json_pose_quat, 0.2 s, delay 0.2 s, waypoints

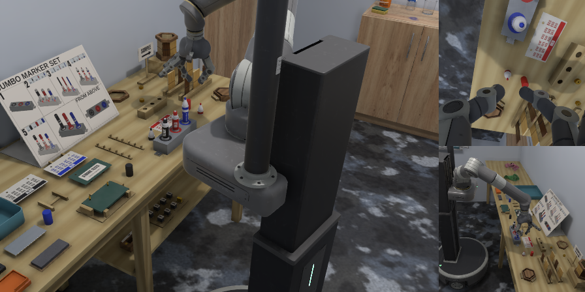R 591 -345 987, 11 -13 -99, 88 47 4, 22, tips 0 -23 175, 30 123 159, 0 22 178, -30 124 158. Camera -494 801 1717, 53 -64 -55, -75 -66 4
{"arm": {"position": [0.591, -0.345, 0.987], "rotation": [0.082, 0.515, 0.853, -0.028], "gripper": 0.022, "thumb": [0.000, -0.023, 0.175], "index": [0.030, 0.123, 0.159], "middle": [0.000, 0.022, 0.178], "ring": [-0.030, 0.124, 0.158]}}

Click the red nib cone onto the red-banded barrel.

{"arm": {"position": [0.613, -0.403, 0.887], "rotation": [0.087, 0.499, 0.862, -0.028], "gripper": 0.023, "index": [0.030, 0.124, 0.157], "ring": [-0.030, 0.125, 0.156]}}
